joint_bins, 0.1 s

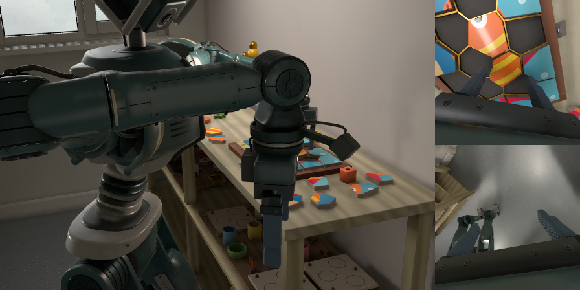R joints -9 109 20 113 -68 92 -152, 357 -394 260, 0 0 -100, 0 -100 0, 110. L joints 110 95 -123 98 -93 77 -94, 337 542 55, 1 -1 -100, 99 -13 1, 74. Torso joints 433. Base. Camera 411 -993 597, -20 92 -33, 98 20 -3

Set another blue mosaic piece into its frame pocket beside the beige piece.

128 128 128 128 128 128 128 255 126 127 131 141 127 130 153 172 128 128 128 128
